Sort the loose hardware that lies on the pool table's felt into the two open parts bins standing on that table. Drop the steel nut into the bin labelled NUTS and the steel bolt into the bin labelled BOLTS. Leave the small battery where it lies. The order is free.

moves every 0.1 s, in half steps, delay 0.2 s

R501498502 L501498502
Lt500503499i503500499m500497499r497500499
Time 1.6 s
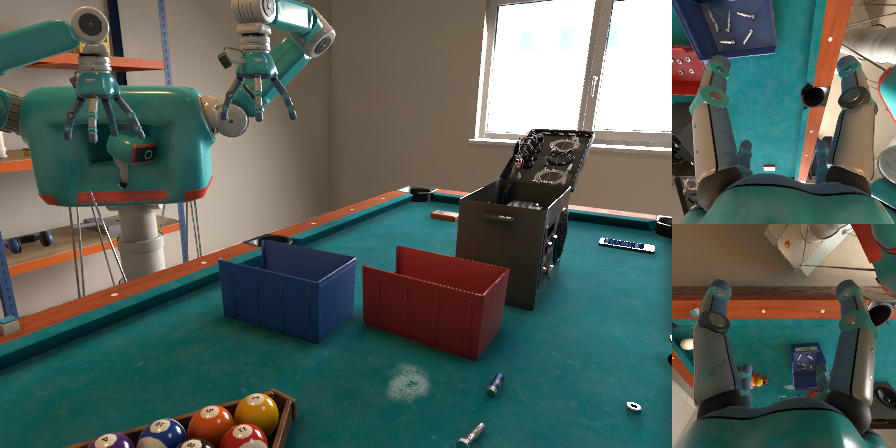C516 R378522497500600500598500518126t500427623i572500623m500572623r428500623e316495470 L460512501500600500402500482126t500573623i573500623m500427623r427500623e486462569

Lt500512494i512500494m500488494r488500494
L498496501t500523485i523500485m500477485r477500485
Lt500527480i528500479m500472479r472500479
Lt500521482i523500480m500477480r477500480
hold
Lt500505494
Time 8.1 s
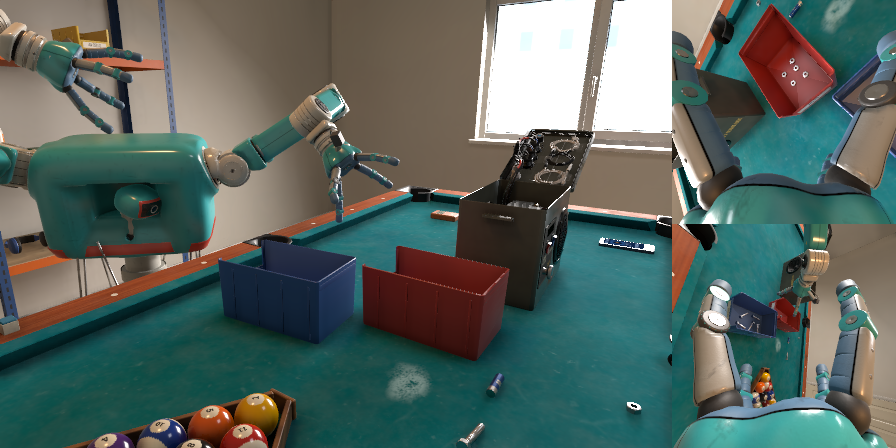C516 R407503461582545535551469420126t500427623i572500623m500572623r428500623e311527464 L518553474556571457439500421126t500596607i595500608m500404608r407500612e497513569

R499538503e501544491 L498538501500502500500e516568498
R499536503e501542491 L498536501e510556498
R499532503e501538493 L498532501e496532500
R498526505e504534494 L499524503e486516502
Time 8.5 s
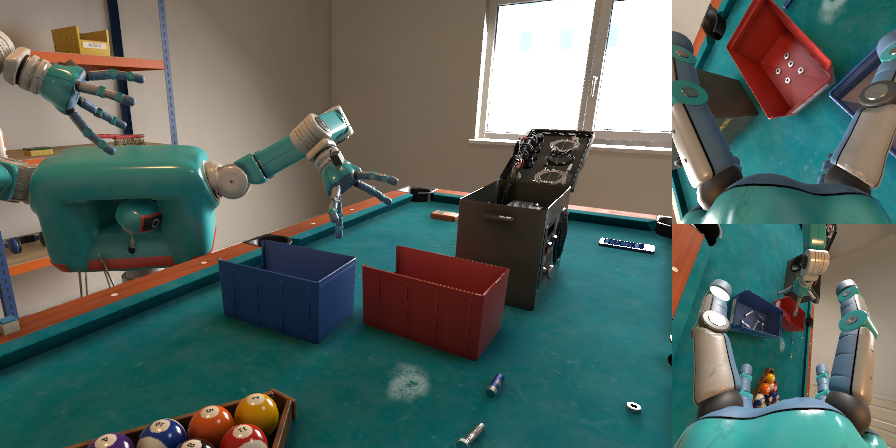C516 R407512461582545535551469420126t500427623i572500623m500572623r428500623e311537462 L518562474556571457439500421126t500596607i595500608m500404608r407500612e500527568

R500516504498500501500e505526496 L500516504e486508503
R500504504 Le491500504
hold
R499498503
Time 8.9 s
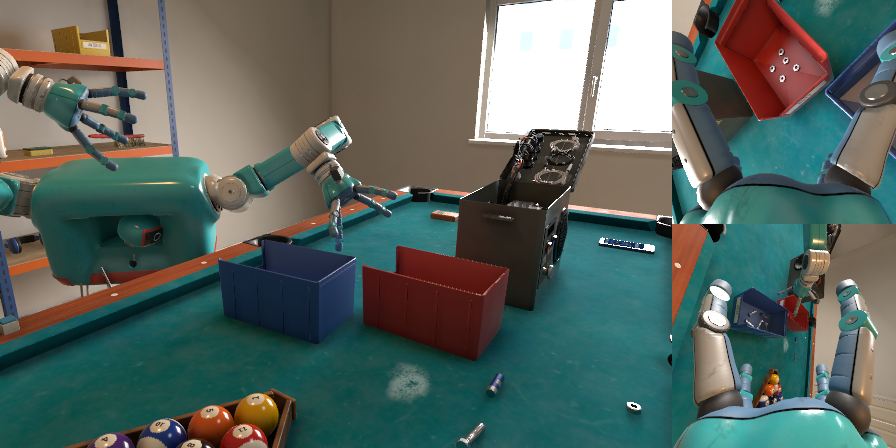C516 R407517462582545535551469420126t500427623i572500623m500572623r428500623e312542461 L518567474556571457439500421126t500596607i595500608m500404608r407500612e497529569

hold
R501500502 L501500502
E469500
hold
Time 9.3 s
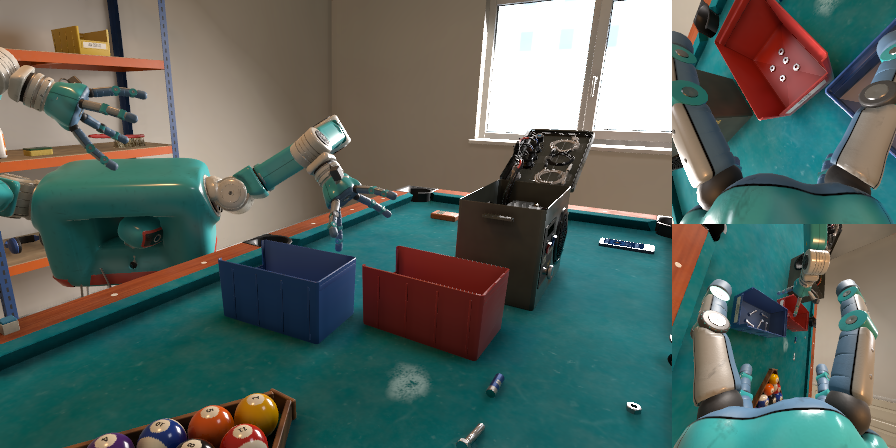C516 R407517462582545535551469420126t500427623i572500623m500572623r428500623e312542461 L518567474556571457439500421126t500596607i595500608m500404608r407500612e497528569

hold
hold
hold
hold
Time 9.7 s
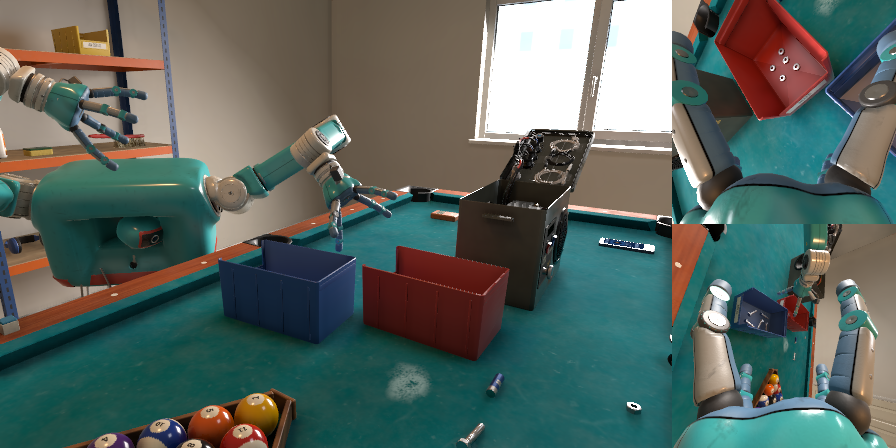C516 R407517462582545535551469420126t500427623i572500623m500572623r428500623e312542461 L518567474556571457439500421126t500596607i595500608m500404608r407500612e497528569

L511504492495498496500
L522512481493498490500
L533520473491498487500
L541524466490498485500
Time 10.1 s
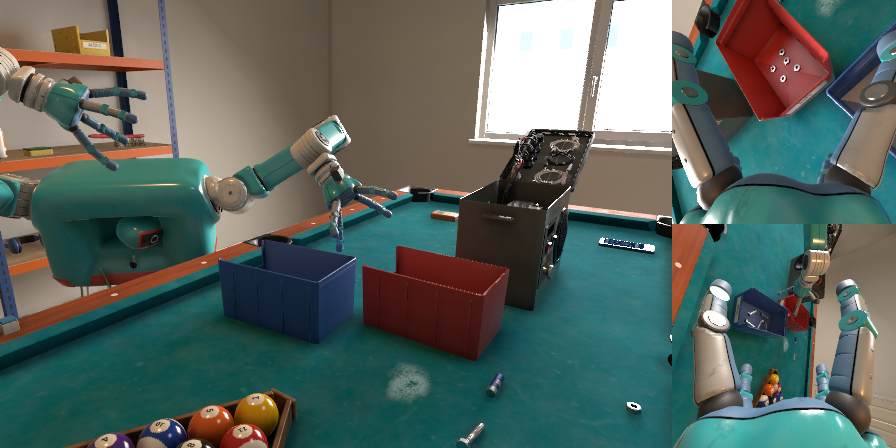C516 R407517462582545535551469420126t500427623i572500623m500572623r428500623e312542461 L520568472558568455439500421126t500596607i595500608m500404608r407500612e498531568

L544528464487496484500e545610466
L544530467488496486500
L529522470493500490500
L523522480497500495500
